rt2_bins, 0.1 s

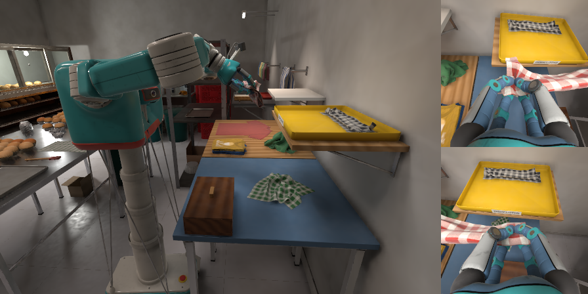R 504 -145 461, 81 -1 -59, -42 -71 -56, 2, tips 0 -7 124, 7 0 124, 0 9 125, -9 0 124. L 508 49 460, 78 -20 -59, 31 -70 65, 2, tips 0 8 124, 10 0 125, 0 -7 128, -9 0 125. Base. Camera 388 -923 567, 1 93 -38, 100 -2 -2

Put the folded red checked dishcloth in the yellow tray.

0 129 128 128 128 128 128 255 128 128 128 128 128 128 128 128 128 128 128 128 129 128 128 128 128 128 255 128 128 128 128 128 128 128 128 128 128 128 128 142 130 118
